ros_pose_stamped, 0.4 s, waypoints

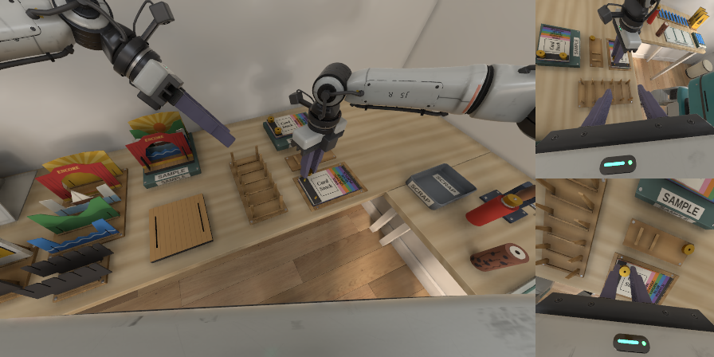R 496 -139 55, 0 0 -100, 51 -86 0, 23. L 469 76 222, -15 -65 -74, -86 -29 42, 60. Base. Head -2 54. Camera 143 -3 504, 59 -2 -81, -4 -100 0
right_pose: {position: {x: 0.4963, y: -0.1394, z: 0.0548}, orientation: {x: -0.964, y: -0.266, z: -0.002, w: 0.000}}
right_gripper: {position: 0.0235}
left_pose: {position: {x: 0.4686, y: 0.0758, z: 0.2223}, orientation: {x: 0.793, y: -0.492, z: 0.118, w: 0.340}}
left_gripper: {position: 0.0602}
base: {forward: 0.0000, left: 0.0000, turn_left: 0.000}
head: {pan: -0.042, tilt: 0.939}

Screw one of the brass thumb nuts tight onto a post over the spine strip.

right_pose: {position: {x: 0.4872, y: -0.1325, z: 0.0453}, orientation: {x: -0.950, y: -0.312, z: 0.000, w: 0.000}}
right_gripper: {position: 0.0133}
left_pose: {position: {x: 0.4688, y: 0.0757, z: 0.2223}, orientation: {x: 0.793, y: -0.491, z: 0.118, w: 0.340}}
base: {forward: -0.0001, left: 0.0000, turn_left: 0.000}
